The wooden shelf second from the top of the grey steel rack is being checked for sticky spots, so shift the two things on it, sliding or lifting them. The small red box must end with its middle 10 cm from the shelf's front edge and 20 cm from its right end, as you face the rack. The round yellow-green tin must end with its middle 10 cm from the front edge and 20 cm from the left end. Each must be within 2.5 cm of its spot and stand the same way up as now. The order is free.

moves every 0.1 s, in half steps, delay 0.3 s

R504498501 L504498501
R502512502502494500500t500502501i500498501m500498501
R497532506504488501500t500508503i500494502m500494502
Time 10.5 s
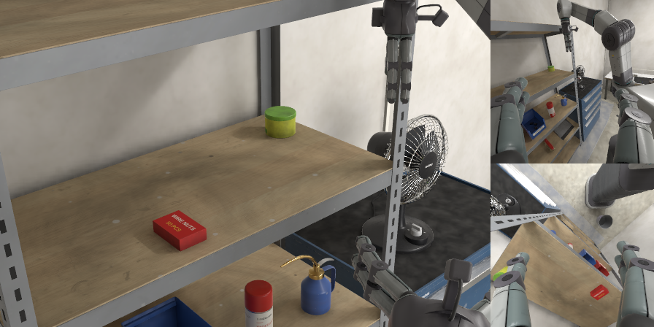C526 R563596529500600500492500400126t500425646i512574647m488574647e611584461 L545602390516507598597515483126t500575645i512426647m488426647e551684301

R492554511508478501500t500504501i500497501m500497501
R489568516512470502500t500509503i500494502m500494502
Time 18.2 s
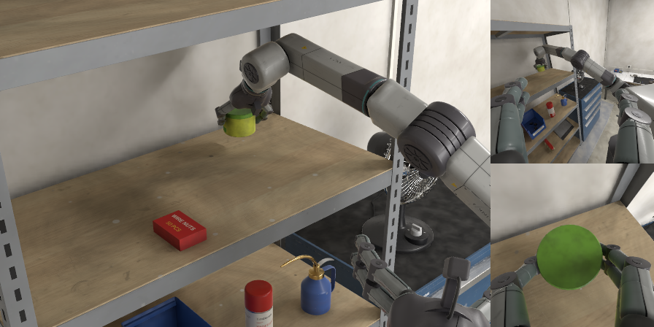C526 R488640596475573563593499537067t500454646i512538646m488539647e578613502 L545601391516507598597515483126t500575645i512426647m488426647e551684301

R441490405500474500500e476504451
R444492403500474500500e482502454
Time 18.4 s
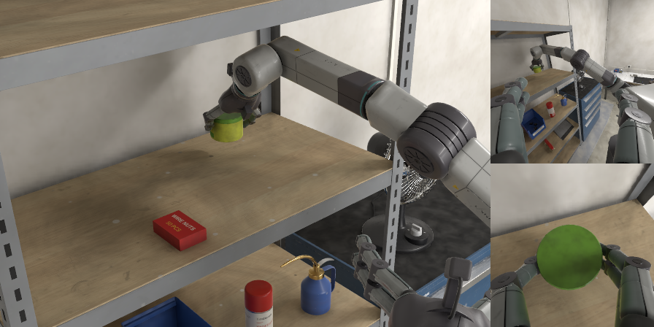C526 R481640587470573561589500545067t500454646i512538646m488539647e577612498 L546602391516507598597515483126t500575645i512426647m488426647e551684301

R447494406500474500500e484504461
R448492404500474502500e484504461
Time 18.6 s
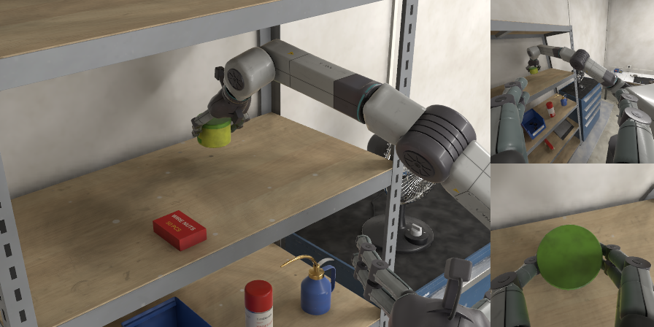C526 R475639578465573558585500552067t500454646i512538646m488539647e576612493 L545602390516507598597515483126t500575645i512426647m488426647e551684301

R450496402500474502500e482506460
R452496402500474500500e484510463
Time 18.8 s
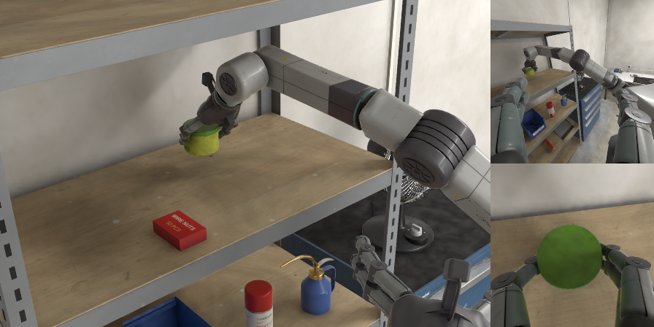C526 R468639568460573555580500560067t500454646i512538646m488539647e574611488 L545602390516507598597515483126t500575645i512426647m488426647e551684301

R452498400500472500500e480514462
R454498403500474500500e482516464
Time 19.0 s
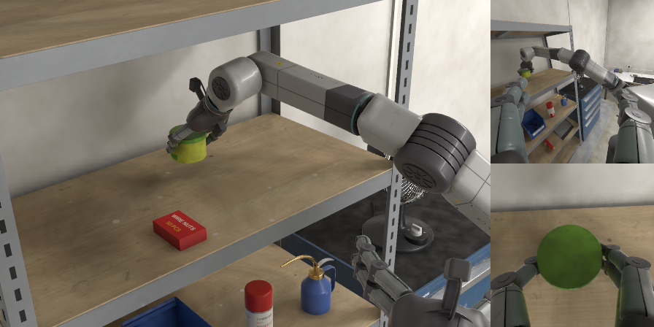C526 R462638558454573551574500567067t500454646i512538646m488539647e573611483 L545602390516507598597515483126t500575645i512426647m488426647e551684301

R458500403500476500500e485516471
R458500399500476502500e481518468
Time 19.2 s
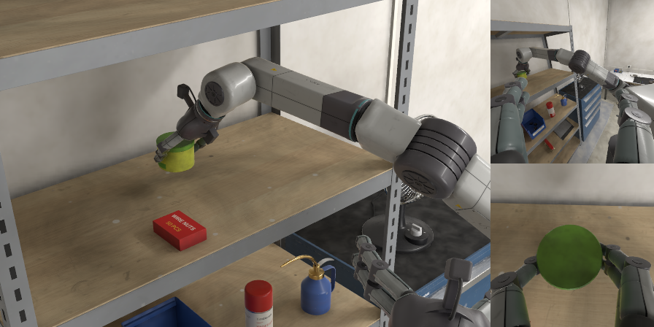C526 R457638548450573546568500574067t500454646i512538646m488539647e571611479 L545601390516507598597515483126t500575645i512426647m488426647e551684301

R460504400498476502500e482522473
R463504398500478500500e484522477
